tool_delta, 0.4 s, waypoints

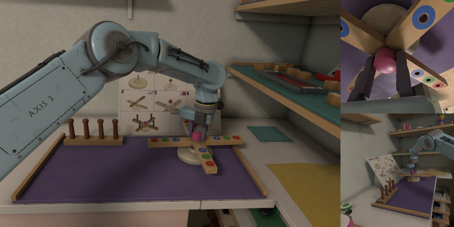R 121 331 637, 0 100 2, 87 0 -49, 32. Camera 418, 2 38 93, 100 -5 0

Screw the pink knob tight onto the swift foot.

R498498500501500516494
